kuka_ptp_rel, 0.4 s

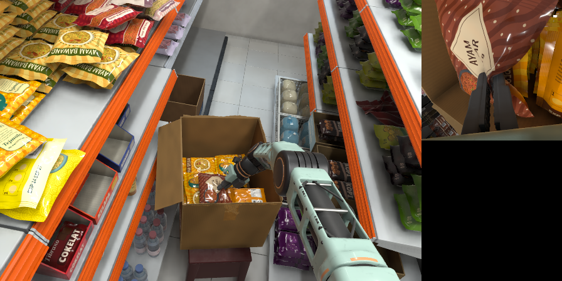R joints 80 100 1 39 41 56 -37, 276 -617 548, 54 19 -82, -77 -27 -58, 5. Torso joints 130. Camera 279 101 1543, 5 -70 -71, -98 -16 9

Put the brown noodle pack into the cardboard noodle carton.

PTP_REL {A1 0.01, A2 0.47, A3 -0.09, A4 -0.87, A5 -0.09, A6 0.35, A7 0.26}
GRIP(4.8)
